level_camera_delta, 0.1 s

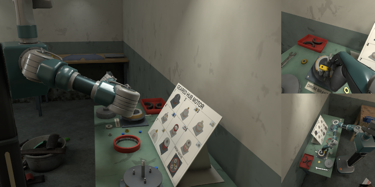R -77 487 1220, -9 90 43, 98 0 20, 3, tips 18 33 106, 18 58 108, 6 44 64, -10 42 57, -22 42 52. Base. Camera 585, 0 32 95, 100 -1 0

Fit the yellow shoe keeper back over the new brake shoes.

R500524500500500500497t500502499i501497498m500500501r500500501l501499501 B500500500
